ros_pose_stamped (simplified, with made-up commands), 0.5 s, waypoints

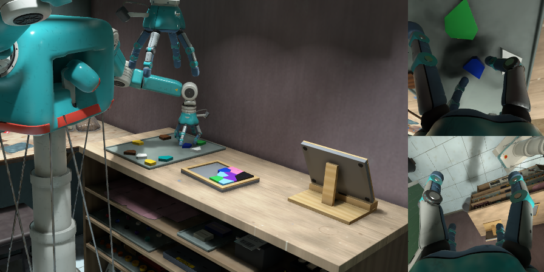R 522 -295 504, 0 0 -100, 0 100 0, 126, tips 0 -73 123, 72 0 123, 0 72 123, -72 0 123. L 191 670 35, 0 0 -100, 100 9 0, 46, tips 0 30 123, 94 0 111, 0 -30 123, -96 0 109. Base. Camera 985 -1274 676, -33 90 -28, 93 36 5
right_pose: {position: {x: 0.5223, y: -0.2946, z: 0.5042}, orientation: {x: 0.000, y: -1.000, z: 0.000, w: 0.001}}
right_gripper: {position: 0.1261}
right_thumb: {thumb_x: 0.0000, thumb_y: -0.0726, thumb_z: 0.1232}
right_index: {index_x: 0.0724, index_y: 0.0000, index_z: 0.1233}
right_middle: {middle_x: 0.0000, middle_y: 0.0724, middle_z: 0.1233}
right_ring: {ring_x: -0.0724, ring_y: 0.0000, ring_z: 0.1233}
left_pose: {position: {x: 0.1908, y: 0.6695, z: 0.0345}, orientation: {x: -0.674, y: -0.739, z: -0.002, w: 0.001}}
left_gripper: {position: 0.0459}
left_thumb: {thumb_x: 0.0000, thumb_y: 0.0296, thumb_z: 0.1228}
left_index: {index_x: 0.0940, index_y: 0.0000, index_z: 0.1106}
left_middle: {middle_x: 0.0000, middle_y: -0.0297, middle_z: 0.1228}
left_ring: {ring_x: -0.0958, ring_y: 0.0000, ring_z: 0.1086}
base: {forward: 0.0000, left: 0.0000, turn_left: 0.000}

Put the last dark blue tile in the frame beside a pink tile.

right_pose: {position: {x: 0.5222, y: -0.2945, z: 0.5043}, orientation: {x: 0.000, y: -1.000, z: 0.000, w: 0.001}}
left_pose: {position: {x: 0.1898, y: 0.6704, z: 0.0202}, orientation: {x: -0.674, y: -0.738, z: -0.002, w: 0.001}}
left_gripper: {position: 0.0322}
left_thumb: {thumb_x: 0.0000, thumb_y: 0.0220, thumb_z: 0.1228}
left_index: {index_x: 0.0963, index_y: 0.0000, index_z: 0.1084}
left_middle: {middle_x: 0.0000, middle_y: -0.0225, middle_z: 0.1228}
left_ring: {ring_x: -0.0953, ring_y: 0.0000, ring_z: 0.1093}
base: {forward: 0.0000, left: 0.0001, turn_left: 0.000}
